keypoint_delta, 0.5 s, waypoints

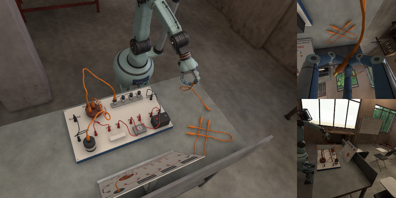R 333 789 732, 45 75 -49, 87 -49 6, 9, tips 0 -16 132, 8 8 130, -6 8 130. Base. Camera 1047, 8 79 61, 99 -10 0

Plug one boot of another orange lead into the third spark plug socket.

R466388499533460473511460468t500514491i488489489m508487490 B500500500
